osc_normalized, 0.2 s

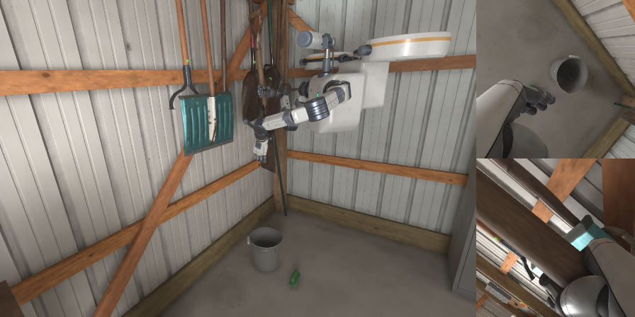R 303 -385 1459, 57 82 7, 81 -58 12, 0, tips 38 69 92, 20 36 106, 5 30 77, -9 27 73, -18 30 90. L 382 39 1177, -59 -72 -36, -50 -1 86, 96, tips 15 12 123, 21 -106 124, 4 -106 125, -13 -107 122, -28 -104 102. Camera 675 1233 1533, -12 -94 -31, -99 14 -5

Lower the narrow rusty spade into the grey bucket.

[-0.010, 0.003, -0.008, 0.002, 0.008, 0.010, 1.00, 0.000, 0.000, 0.000, 0.000, 0.000, 0.000, 0.000, 0.000, 0.000, 0.000, 0.000, 0.000, 0.000, 0.000, 0.000, 0.000, 0.000, 0.000, 0.000, 0.000, 0.000, -1.00, 0.000, 0.000, 0.000, 0.000, 0.000, 0.000, 0.000, 0.000, 0.000, 0.000, 0.000, 0.000, 0.000, 0.000, 0.000]
